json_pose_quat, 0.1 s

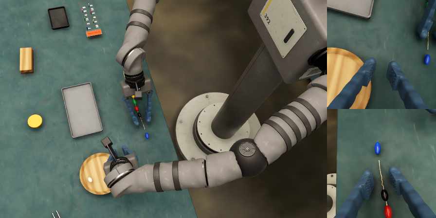R 557 60 21, 0 57 -82, 100 0 0, 26. L 669 164 49, -12 -53 -84, -99 1 14, 20. Camera 752 478 1203, -22 -34 -92, -94 33 10
{"right": {"position": [0.557, 0.060, 0.021], "rotation": [0.211, -0.673, -0.676, -0.213], "gripper": 0.026}, "left": {"position": [0.669, 0.164, 0.049], "rotation": [0.243, 0.687, -0.670, 0.147], "gripper": 0.020}}

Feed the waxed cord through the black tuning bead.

{"right": {"position": [0.557, 0.062, 0.015], "rotation": [0.214, -0.668, -0.680, -0.214], "gripper": 0.000}}
